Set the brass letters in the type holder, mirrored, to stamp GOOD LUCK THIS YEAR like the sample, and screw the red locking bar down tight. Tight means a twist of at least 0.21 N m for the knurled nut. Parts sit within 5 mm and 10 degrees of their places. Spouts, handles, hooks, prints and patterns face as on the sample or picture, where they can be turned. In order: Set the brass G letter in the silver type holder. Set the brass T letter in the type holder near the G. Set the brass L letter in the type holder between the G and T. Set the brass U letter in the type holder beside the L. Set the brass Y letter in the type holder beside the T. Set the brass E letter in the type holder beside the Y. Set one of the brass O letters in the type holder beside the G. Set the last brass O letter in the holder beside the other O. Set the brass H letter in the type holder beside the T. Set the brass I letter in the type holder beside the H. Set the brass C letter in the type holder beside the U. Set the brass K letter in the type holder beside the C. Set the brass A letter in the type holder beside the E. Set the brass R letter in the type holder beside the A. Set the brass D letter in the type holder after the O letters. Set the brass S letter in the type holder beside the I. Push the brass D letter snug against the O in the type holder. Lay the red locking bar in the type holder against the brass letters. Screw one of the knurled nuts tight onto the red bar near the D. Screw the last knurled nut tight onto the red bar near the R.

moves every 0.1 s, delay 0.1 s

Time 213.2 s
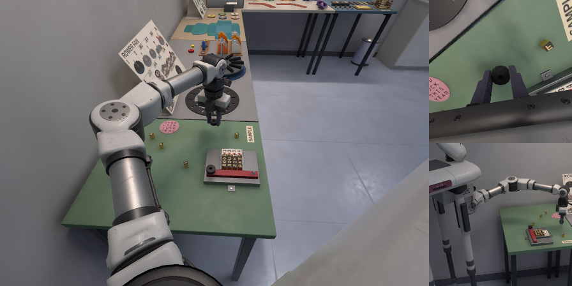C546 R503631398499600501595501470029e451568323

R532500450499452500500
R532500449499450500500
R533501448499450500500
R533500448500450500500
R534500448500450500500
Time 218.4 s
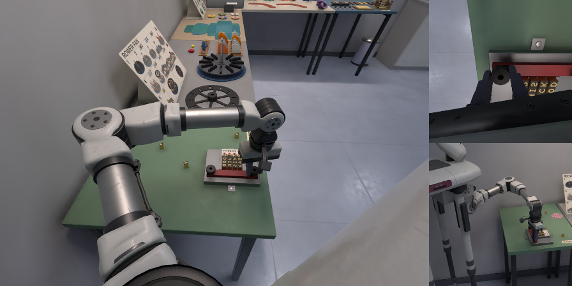C546 R533636345500600501400500503029e446574322

R500501500499556500500
R500500500499555500500
R501500500499554500500
R501500500499547499500
R501500500500536499510
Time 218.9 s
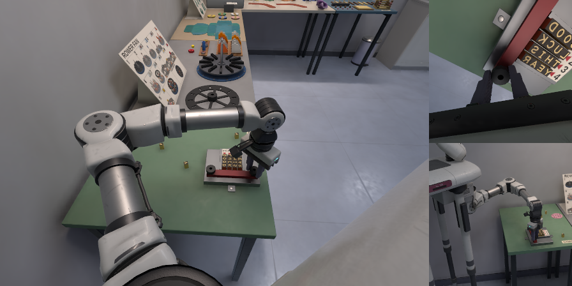C546 R533636345500600500447500585029e446575322

R501500500500521499509
R501500500499509499500
hold
R500500500500500500500
hold
hold
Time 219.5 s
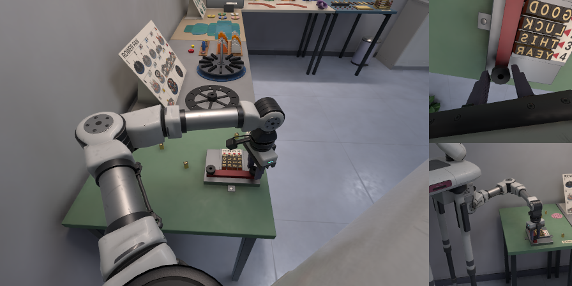C546 R533636345500600500465500594038e446576322

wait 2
R500500500500489500500
R500500500500476500500
R500500500500462501500
R500500500500451501500
R500500500500447500500e501499500
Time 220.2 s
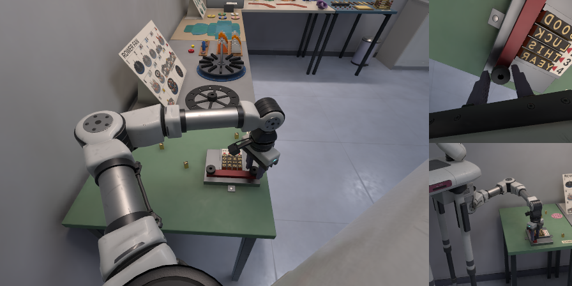C546 R533636345500600500429500570038e446574322

R500500500500446500500
R500500500500445500500
R500500500500445501500
R500501500500446501500
R500500500500446500500
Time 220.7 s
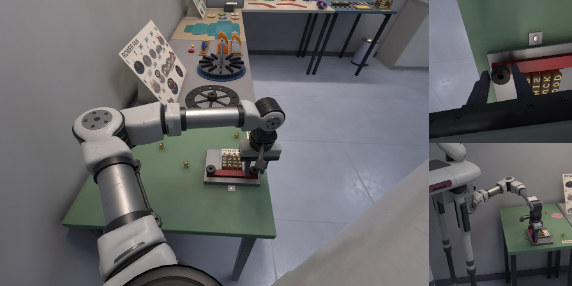C546 R533636345500600500403500476038e447572322

R500500500500446500500
R500500500500446500500e501498500
R500500500500446501500
R500500500500446501500
R500500500500445500500
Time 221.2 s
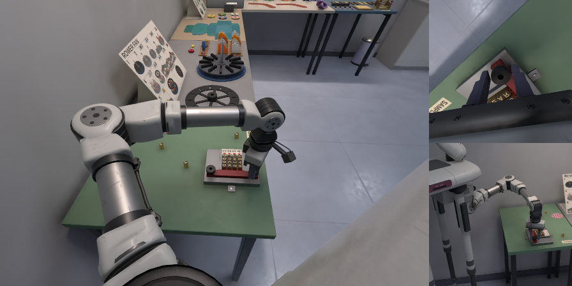C546 R533636345500600500469500405038e447570321

R499500500500445500500
R500500500500446500500
R500500500500446501500
R500500500500446501500
R500500500500446501500e500494499
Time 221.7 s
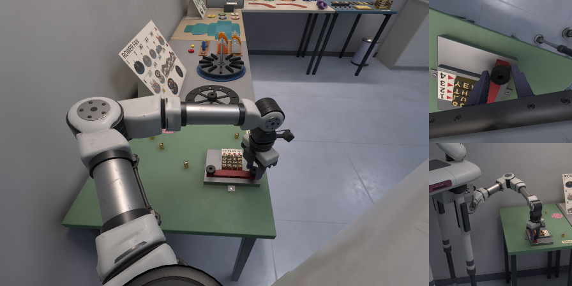C546 R533636345500600500565500424038e447565321

R500500500500446501500
R500500500501445501500
R500500500501445500500
R500500500500446500500
R499500500500446501500
